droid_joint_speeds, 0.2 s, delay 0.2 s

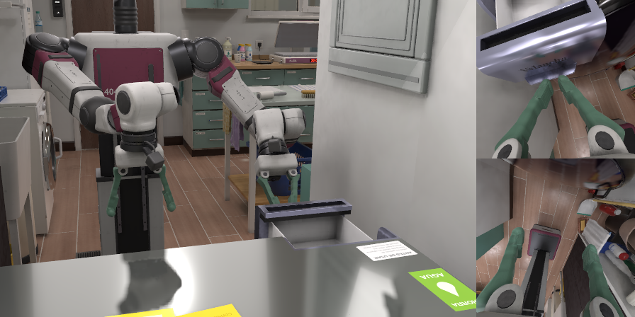R joints 66 -15 52 3 -113 30, 547 -19 998, 0 0 -100, 0 -100 0, 100. L joints 21 36 99 -149 76 9, 552 281 966, 67 -2 -74, -3 -100 -1, 11. Torso joints 807. Camera 1504 -97 1362, -93 26 -27, 27 96 1

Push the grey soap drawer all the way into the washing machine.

[0.01, 0.01, -0.03, 0.01, 0.02, 0.00, 0.00, 0.23, -0.10, -0.43, -0.05, -0.18, -0.15, 1.00, 0.000]
